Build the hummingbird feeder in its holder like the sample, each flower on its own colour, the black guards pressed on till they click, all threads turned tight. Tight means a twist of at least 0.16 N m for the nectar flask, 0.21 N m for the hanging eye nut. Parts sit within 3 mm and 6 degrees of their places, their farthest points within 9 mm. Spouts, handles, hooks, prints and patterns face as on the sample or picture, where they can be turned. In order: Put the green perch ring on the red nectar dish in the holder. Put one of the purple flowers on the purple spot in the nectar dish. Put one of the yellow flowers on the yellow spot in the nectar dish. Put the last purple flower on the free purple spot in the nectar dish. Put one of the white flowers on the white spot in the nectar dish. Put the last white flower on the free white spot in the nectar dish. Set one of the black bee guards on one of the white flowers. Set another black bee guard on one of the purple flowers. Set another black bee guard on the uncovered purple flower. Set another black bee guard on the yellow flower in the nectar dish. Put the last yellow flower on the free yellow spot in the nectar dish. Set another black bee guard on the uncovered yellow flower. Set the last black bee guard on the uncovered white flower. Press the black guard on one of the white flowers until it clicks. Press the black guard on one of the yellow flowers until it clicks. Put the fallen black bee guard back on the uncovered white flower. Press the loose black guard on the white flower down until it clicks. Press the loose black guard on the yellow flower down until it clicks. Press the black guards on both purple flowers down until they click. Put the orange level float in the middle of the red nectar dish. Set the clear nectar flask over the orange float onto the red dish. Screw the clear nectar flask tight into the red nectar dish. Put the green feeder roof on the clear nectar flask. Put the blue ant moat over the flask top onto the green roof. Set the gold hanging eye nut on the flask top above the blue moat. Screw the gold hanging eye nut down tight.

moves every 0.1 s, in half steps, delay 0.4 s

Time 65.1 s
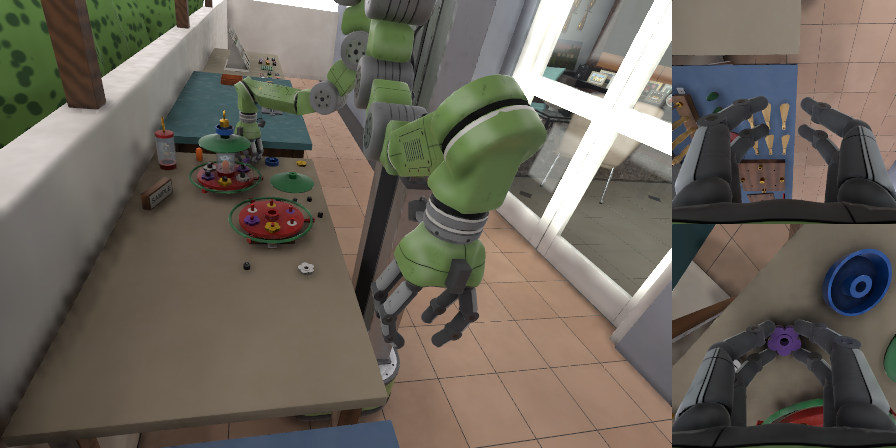C532 R435647575500600500588500452020t519482647i518518647m482518647r482482647e504571544 L534583329500600500599500515036t518526646i518474646m482474646r482526646e530547401

R502492502
R502484502
R500476502
R500474502
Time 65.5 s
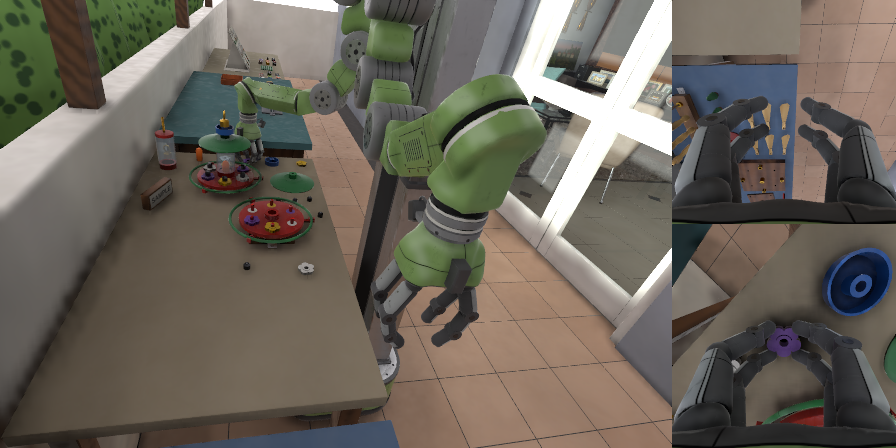C532 R435647575500600500588500452017t519484646i518517646m482517646r482483646e504571544 L534583329500600500599500515036t518526646i518474646m482474646r482526646e530547401

R502482502
R502494502
hold
hold
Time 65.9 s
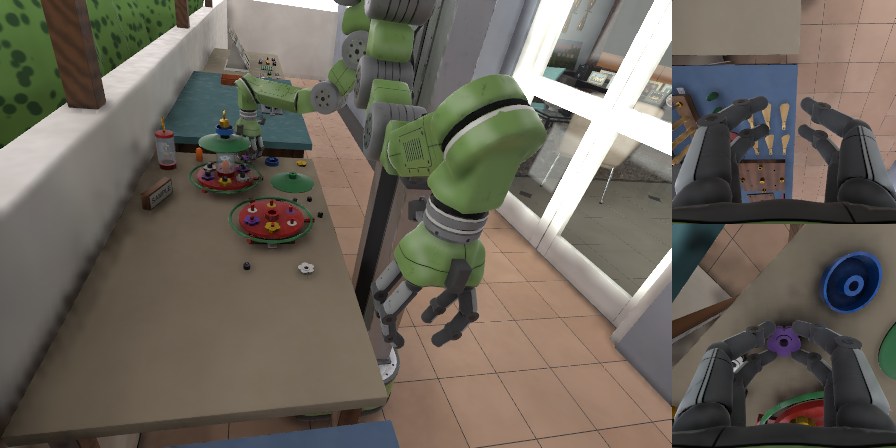C532 R435643575500600500588500452017t519484646i518517646m482517646r482483646e504570543 L534583329500600500599500515036t518526646i518474646m482474646r482526646e530547401

hold
hold
R502480500
R502458500
R500434502
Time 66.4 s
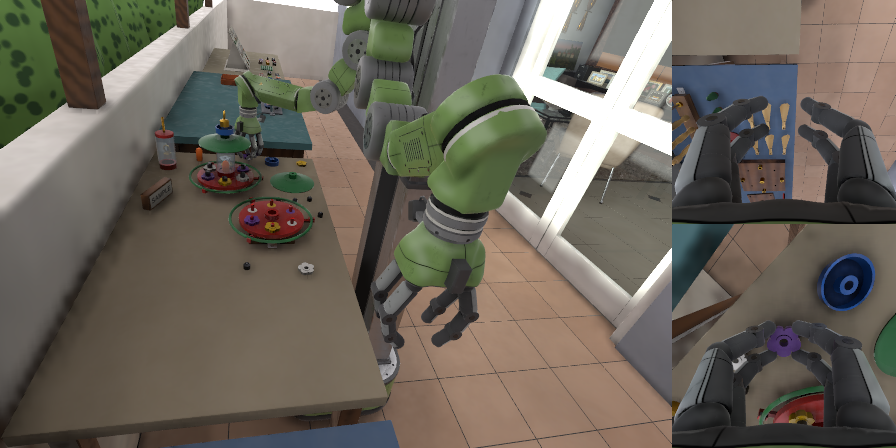C532 R435642575500600500588500452017t519484646i518517646m482517646r482483646e504570543 L534583329500600500599500515036t518526646i518474646m482474646r482526646e530547401

R502418502
R500412502500500500500
R500418502
R502432502
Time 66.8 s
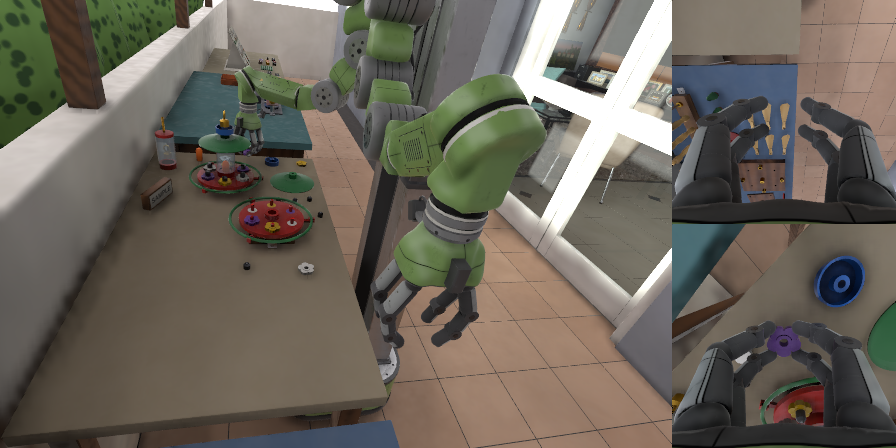C532 R435636575500600500588500452017t519484646i518517646m482517646r482483646e505569543 L534583329500600500599500515036t518526646i518474646m482474646r482526646e530547401

R502446502
R500462502
R500474502
R502488502
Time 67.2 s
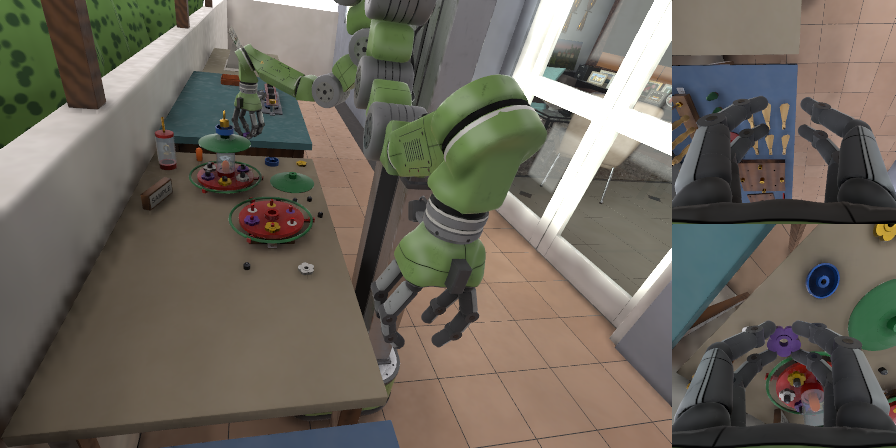C532 R435619575499600500588501452017t519484646i518517646m482517646r482483646e505566543 L535583329500600500599500515036t518526646i518474646m482474646r482526646e530547401

hold
hold
hold
hold
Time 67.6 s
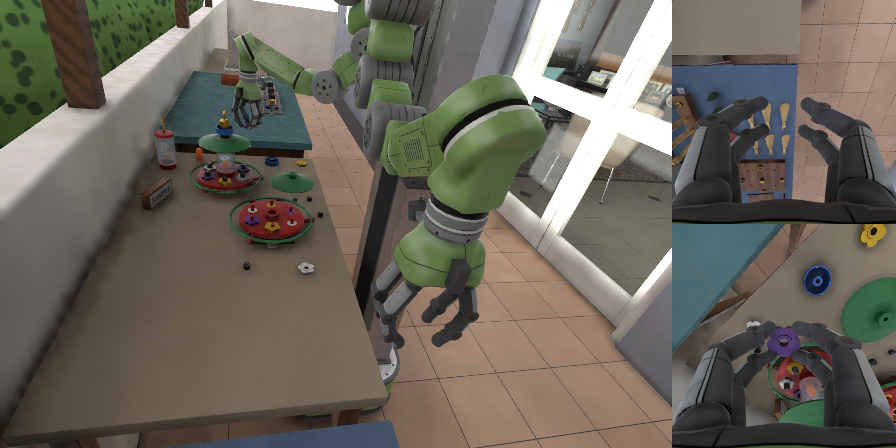C532 R435612575500600500588500452017t519484646i518517646m482517646r482483646e504563543 L534583329500600500599500515036t518526646i518474646m482474646r482526646e530547401

B499500500
B491499500
B477498500
B465496500
B464496500
B474497500
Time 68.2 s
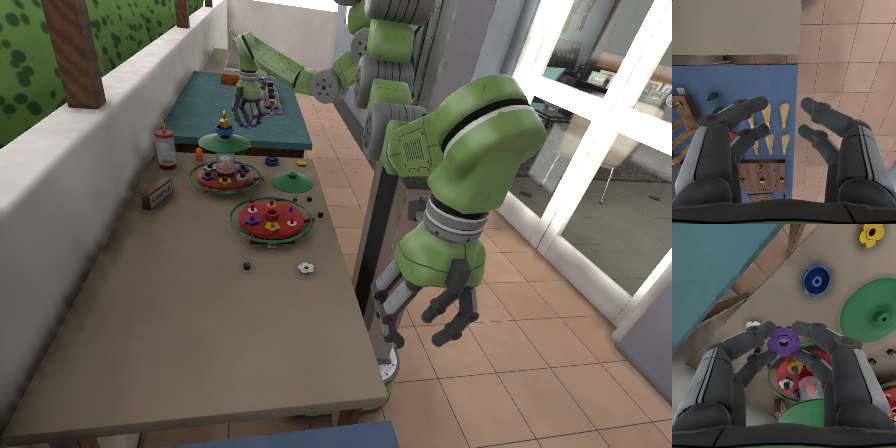C532 R435612575500600500588500452017t519484646i518517646m482517646r482483646e504562544 L535583329500600500599500515036t518526646i518474646m482474646r482526646e530547401

hold
hold
hold
hold
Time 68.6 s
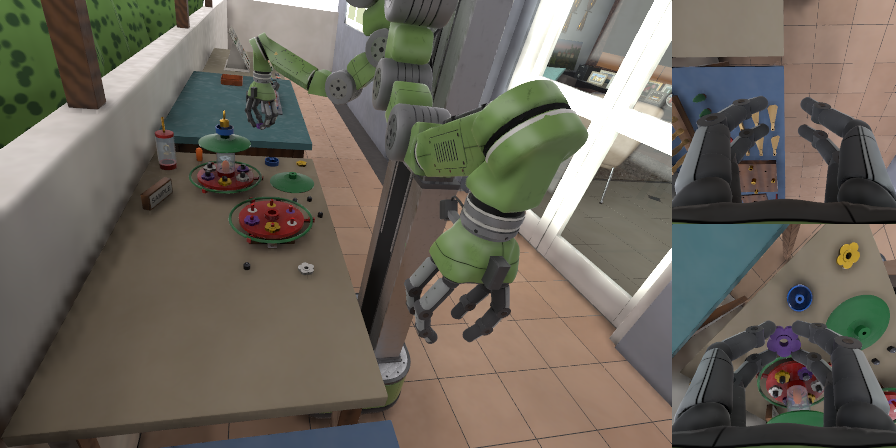C532 R449611579500600500588500452017t519484646i518517646m482517646r482483646e516562547 L548583333500600500599500515036t518526646i518474646m482474646r482526646e542547404

hold
hold
hold
hold
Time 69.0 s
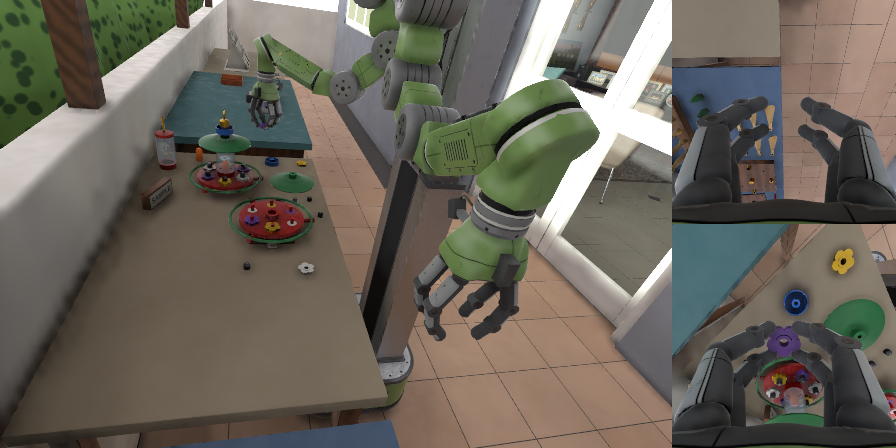C532 R447612579501600500588499452017t519484646i518517646m482517646r482483646e517562548 L546584332501600500599499514036t518526646i518474646m482474646r482526646e544547405

hold
Rt499512495i501484493m501484494r501517493
R494502499
R489488489500502500500
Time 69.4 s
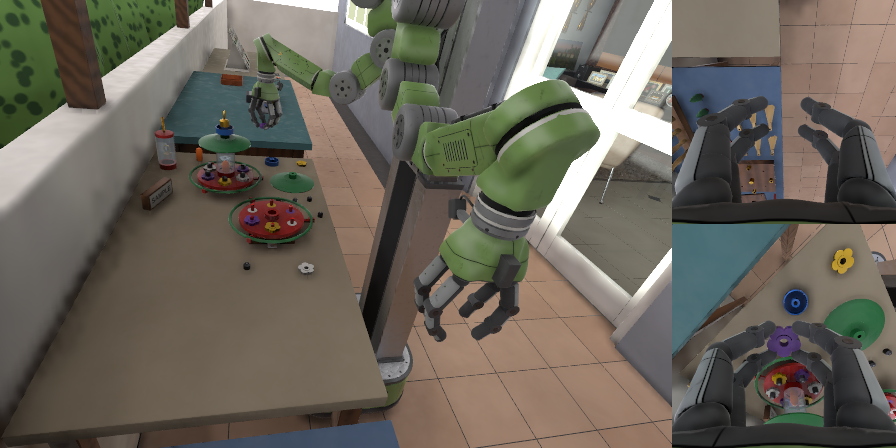C532 R450611580500600500588500452017t519484646i518517646m482517646r482483646e518562547 L549583333500600500599500515036t518526646i518474646m482474646r482526646e544547405

R484470476500504500500 L504498502
R472450461500506500500
R461438448500506500500
R451428436500508500500
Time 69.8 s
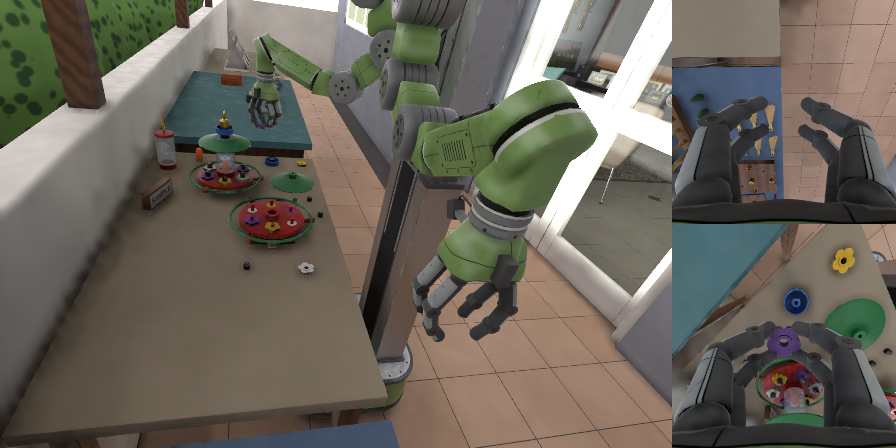C532 R449612579500600500588500452017t519484646i518517646m482517646r482483646e518562548 L548583333500600500599500515036t518526646i518474646m482474646r482526646e544547405

R449426432498508500500
R447424432498508500500
R449426434498508500500
R449428432498508500500i501484493m501484493r501517493
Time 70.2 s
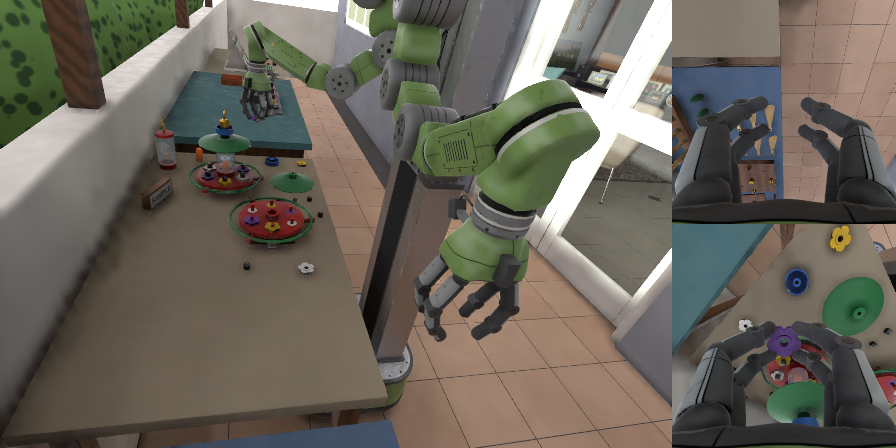C532 R442601570500600501585500448017t519484646i518517646m482517646r482483646e514559548 L549583333500600500599500515036t518526646i518474646m482474646r482526646e544547405

R447432430498508502500i501484493m501484493r501517493
R444438426498508502500i501484494m501484494r501517493
R442446423498508500500
R440454421500508500500
